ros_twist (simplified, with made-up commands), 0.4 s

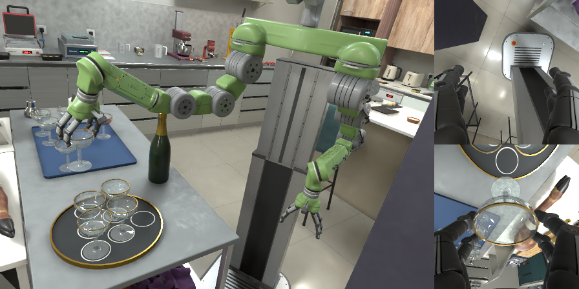R 584 -526 301, 1 -34 -94, 100 4 0, 84, tips 19 -52 147, 18 48 147, -18 45 147, -18 -49 147. L 133 186 5, 0 0 -100, 0 -100 0, 126, tips 18 74 147, 18 -74 147, -18 -74 147, -18 74 147. Base. Camera 1168 265 744, -82 -40 -42, -49 86 14

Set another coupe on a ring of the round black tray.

right_twist: {linear: {x: 0.016, y: 0.060, z: -0.071}, angular: {x: 0.00, y: -0.01, z: -0.16}}
right_gripper: {position: 0.069}
right_thumb: {thumb_x: 0.000, thumb_y: 0.000, thumb_z: 0.000}
right_index: {index_x: 0.000, index_y: 0.000, index_z: 0.000}
right_middle: {middle_x: 0.000, middle_y: 0.000, middle_z: 0.000}
right_ring: {ring_x: 0.000, ring_y: 0.000, ring_z: 0.000}
left_twist: {linear: {x: 0.000, y: 0.001, z: 0.000}, angular: {x: 0.00, y: 0.00, z: 0.00}}
left_gripper: {position: 0.126}
left_thumb: {thumb_x: 0.000, thumb_y: 0.000, thumb_z: 0.000}
left_index: {index_x: 0.000, index_y: 0.000, index_z: 0.000}
left_middle: {middle_x: 0.000, middle_y: 0.000, middle_z: 0.000}
left_ring: {ring_x: 0.000, ring_y: 0.000, ring_z: 0.000}
cmd_vel: {linear: {x: 0.000, y: 0.000}, angular: {z: 0.000}}
